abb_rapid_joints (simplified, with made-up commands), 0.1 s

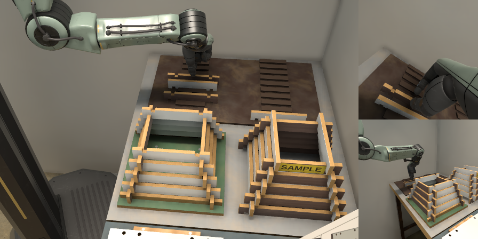R joints 17 2 90 36 -82 -76, 505 -2 68, 0 0 -100, 54 84 0, 1, tips 19 41 149, 21 72 150, 8 52 90, -13 49 80. Torso joints 835. Base. Camera 160 -864 818, 22 65 -73, 94 -34 -2
MoveAbsJ [17.0,1.7,90.2,35.7,-82.0,-76.3], v10, fine, tool0;
g_MoveTo 1.4;
Set_thumb [19.2,41.4,148.6];
Set_index [21.4,71.8,149.8];
Set_middle [7.5,52.1,89.6];
Set_ring [-13.3,48.8,79.5];
Set_torso [834.9];
Set_base [0.0,0.0,0.0];

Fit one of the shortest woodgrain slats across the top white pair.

MoveAbsJ [17.2,1.7,89.7,35.9,-81.6,-76.8], v20, fine, tool0;
g_MoveTo 0.9;
Set_thumb [19.3,41.3,148.6];
Set_index [21.3,71.8,149.8];
Set_middle [7.4,52.2,89.1];
Set_ring [-13.2,48.8,79.3];
Set_base [0.0,0.1,0.0];
